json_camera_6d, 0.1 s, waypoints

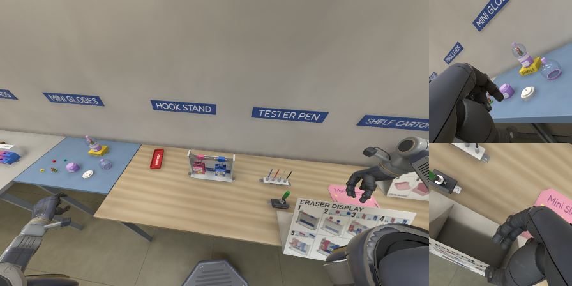R 558 208 560, -26 96 10, 14 -7 99, 32, tips 15 23 125, 23 71 126, 7 70 126, -10 40 66, -21 39 59. L -709 280 683, -25 20 95, 36 93 -11, 25, tips 15 -19 125, 15 -74 125, 6 -43 75, -10 -40 66, -21 -39 60. Base. Camera 830, 0 -70 -71
{"right": {"position": [0.558, 0.208, 0.560], "rotation": [-0.956, -0.268, 0.119, 0.141, -0.066, 0.988], "gripper": 0.032, "thumb": [0.015, 0.023, 0.125], "index": [0.023, 0.071, 0.126], "middle": [0.007, 0.070, 0.126], "ring": [-0.010, 0.040, 0.066], "little": [-0.021, 0.039, 0.059]}, "left": {"position": [-0.709, 0.280, 0.683], "rotation": [0.902, -0.310, 0.302, 0.355, 0.928, -0.108], "gripper": 0.025, "thumb": [0.015, -0.019, 0.125], "index": [0.015, -0.074, 0.125], "middle": [0.006, -0.043, 0.075], "ring": [-0.010, -0.040, 0.066], "little": [-0.021, -0.039, 0.060]}, "base": [0.000, 0.000, 0.000]}

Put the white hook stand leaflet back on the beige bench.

{"right": {"position": [0.559, 0.208, 0.560], "rotation": [-0.956, -0.268, 0.118, 0.140, -0.066, 0.988], "gripper": 0.032, "thumb": [0.015, 0.024, 0.125], "index": [0.023, 0.071, 0.126], "middle": [0.007, 0.070, 0.126], "ring": [-0.010, 0.040, 0.065], "little": [-0.022, 0.039, 0.059]}, "left": {"position": [-0.710, 0.280, 0.682], "rotation": [0.899, -0.325, 0.294, 0.368, 0.924, -0.105], "gripper": 0.026, "thumb": [0.015, -0.019, 0.125], "index": [0.014, -0.074, 0.126], "middle": [0.005, -0.044, 0.074], "ring": [-0.010, -0.040, 0.067], "little": [-0.021, -0.039, 0.058]}, "base": [0.000, 0.000, 0.000]}
